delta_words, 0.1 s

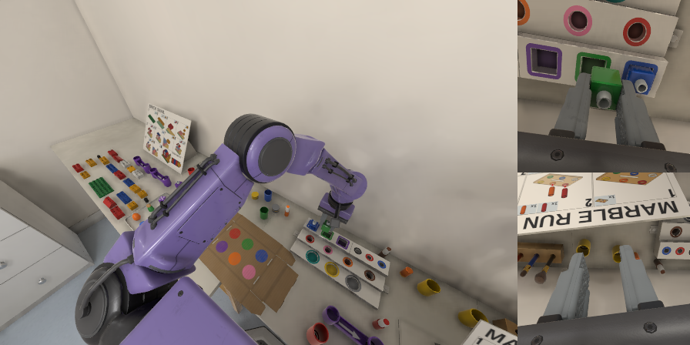R 488 338 23, -1 100 1, -91 -1 41, 33. L 250 556 341, 0 100 0, -80 0 60, 28. Base. Head 35 42. Camera 657, 0 67 74, 100 0 0

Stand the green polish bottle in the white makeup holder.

R left 1 tipaway 0 L right 12 down 13 near 5 tipaway 0 close 27 B500500500 E499500
